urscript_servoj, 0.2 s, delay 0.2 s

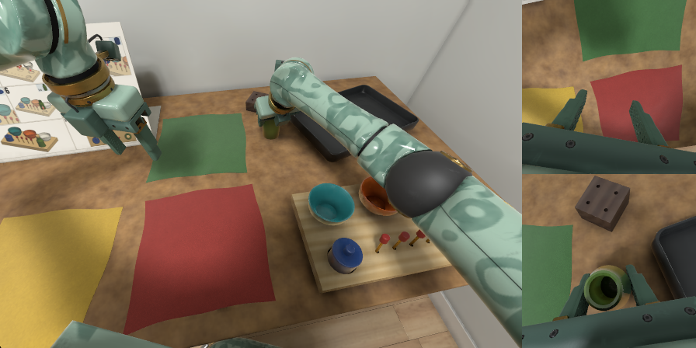R joints 86 -9 -66 45 68 -76 42, 707 90 48, 48 27 -84, 50 -86 1, 50. L joints 103 69 -72 129 142 -126 104, 422 292 166, 8 -1 -100, -1 -100 1, 64. Torso joints 216. Base. Head 11 51. Camera 196 15 442, 61 12 -78, 20 -98 0
servoj([1.5010, -0.1576, -1.1505, 0.7884, 1.1869, -1.3205, 0.7311]) # right
rq_move(140) # right
servoj([1.7962, 1.2030, -1.2504, 2.2441, 2.4711, -2.2045, 1.8185]) # left
rq_move(108) # left
set_torso([0.216])
set_base([0.000, 0.000, 0.0000])
set_head([0.1993, 0.8988])

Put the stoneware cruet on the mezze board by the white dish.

servoj([1.5700, -0.1522, -1.0995, 0.8318, 1.2495, -1.4440, 0.7757]) # right
rq_move(150) # right
set_base([0.000, 0.000, 0.0006])
